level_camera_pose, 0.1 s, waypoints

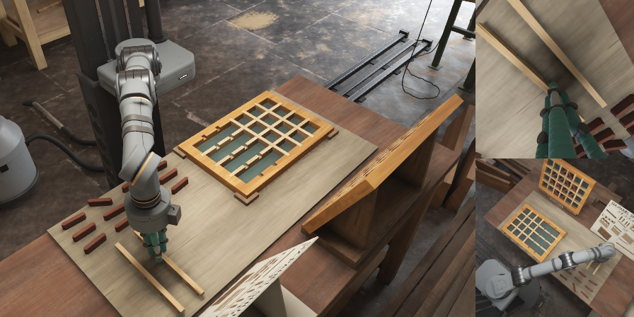R -194 922 627, 0 100 0, -69 0 -72, 20. Base. Camera 963, 0 69 72, 100 -1 0
R451730407500600500431500428020 B500500500

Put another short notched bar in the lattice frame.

R452723407501600500431500428014
